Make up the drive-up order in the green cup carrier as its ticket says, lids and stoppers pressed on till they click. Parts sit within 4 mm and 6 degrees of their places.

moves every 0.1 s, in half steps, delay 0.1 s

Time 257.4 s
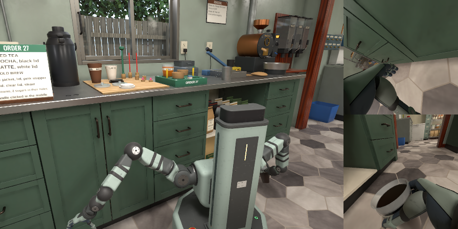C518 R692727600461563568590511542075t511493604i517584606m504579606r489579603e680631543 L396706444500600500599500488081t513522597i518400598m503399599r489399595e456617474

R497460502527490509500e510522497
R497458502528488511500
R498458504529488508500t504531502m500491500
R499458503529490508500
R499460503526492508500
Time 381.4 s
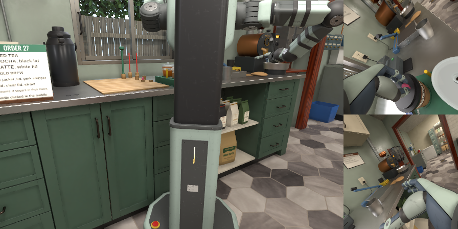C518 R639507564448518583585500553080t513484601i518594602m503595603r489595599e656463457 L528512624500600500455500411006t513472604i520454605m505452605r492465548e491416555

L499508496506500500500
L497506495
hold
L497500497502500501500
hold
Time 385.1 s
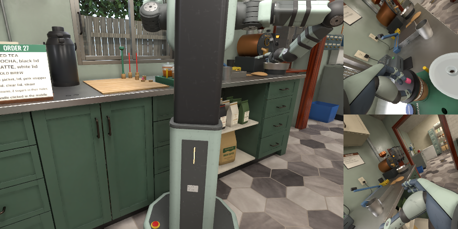C518 R639507564448518583585500553080t513484601i518594602m503595603r489595599e656463457 L525510621501600500455501411022t513478604i520444605m505443605r492466555e488413553

L495526496
L495530496i500499500
L493530496
Li500498501
L492528493i500497502
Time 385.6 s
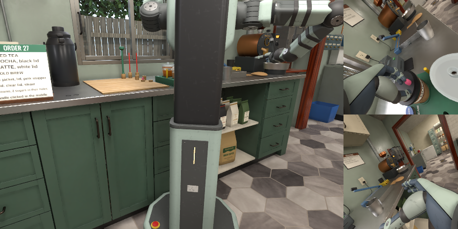C518 R639507564448518583585500553080t513484601i518594602m503595603r489595599e656463457 L525511622502600503455503411021t513478604i520446604m505443605r492466555e488414554

hold
Li500496503
L490534491i500495503
L490538491i500494503
L490540493
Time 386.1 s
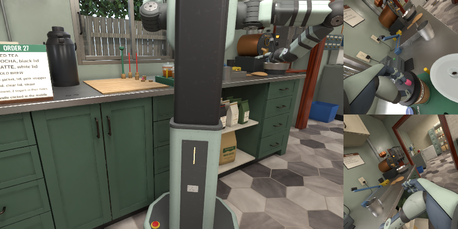C518 R639507564448518583585500553080t513484601i518594602m503595603r489595599e656463457 L526511622503600503455504411020t513478604i519446604m505443605r492466555e488414554

Li501493502
Li501492502
hold
Li501491503
L490544493
L492546493i502490503
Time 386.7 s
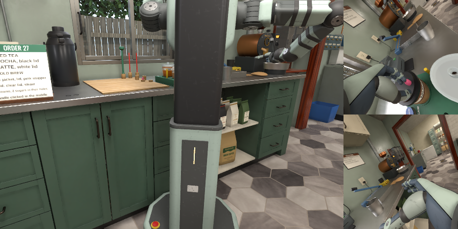C518 R639507563448518583585500553080t513484601i518594602m503595603r489595599e656463457 L525511622503600504455505411021t513478604i519446605m505443605r492466555e487415554

L490548493
Li502489503
Li502488503
L492548493
Li502488502
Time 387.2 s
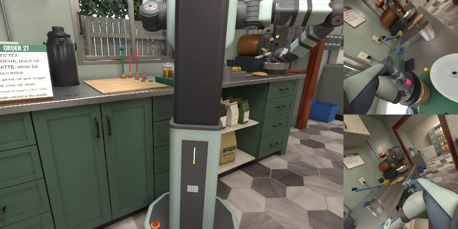C518 R639507563448518583585500553080t513484601i518594602m503595603r489595599e656463457 L525511621504600505455506411021t513478604i520446605m505443605r492466555e487415555

L492550493i502487502
L492554493
hold
Li502487503
hold
Li502487503
L493552496
L493542496
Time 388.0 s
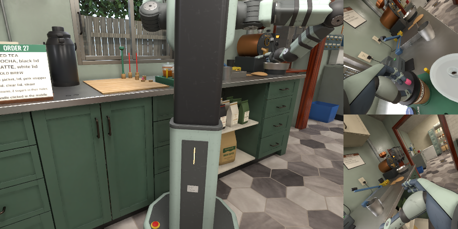C518 R639507563448518583585500553080t513484601i518594602m503595603r489595599e656463457 L525511621504600505455506411021t513478604i520444605m505443605r492466555e487415555

L491528495i502486503
L493514496i502486502
L494502498
L496492499i501490500
L496484499i500495500
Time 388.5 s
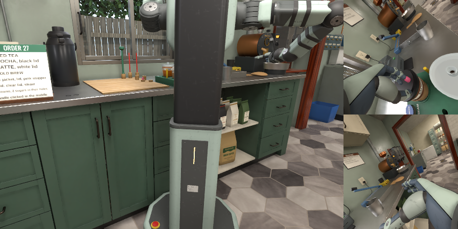C518 R639507564448518583585500553080t513484601i518594602m503595603r489595599e656463457 L525510621502600501455502411027t513478604i521434607m505443605r492466555e487413553

L499480497i499508499
L498488493i498511499
Li499510498
hold
hold
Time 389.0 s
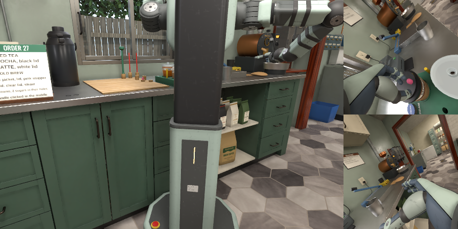C518 R639507564448518583585500553080t513484601i518594602m503595603r489595599e656463457 L525507620501600500455500411023t513478604i520442606m505443605r492466555e488412552

hold
hold
L499500497
hold
hold
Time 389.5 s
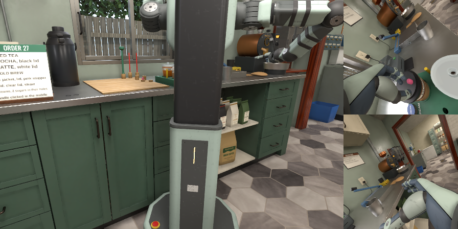C518 R639507564448518583585500553080t513484601i518594602m503595603r489595599e656463457 L525508621501600500455500411022t513478604i520443605m505443605r492466555e488412552

hold
L496502499
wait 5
L499498497
hold
hold
L497498497
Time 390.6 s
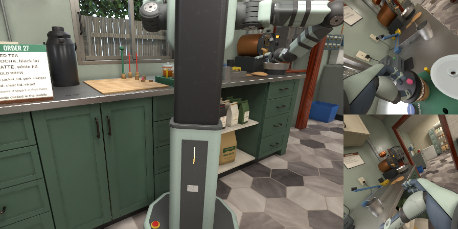C518 R639507564448518583585500553080t513484601i518594602m503595603r489595599e656463457 L525508621501600500455500411022t513478604i520443605m505443605r492466555e488412552

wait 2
L497504497
L494510498499500502500
L494514498
L496516499
L499516497
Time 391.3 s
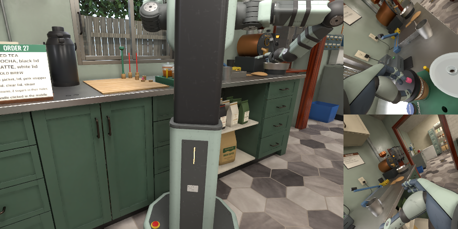C518 R639507564448518583585500553080t513484601i518594602m503595603r489595599e656463457 L524509621500600500455499411022t513478604i520443605m505443605r492466555e488413552

L497516497
L497524497i500499501
L495530496i500498502
L495534496i500496502
L493538496i501493503
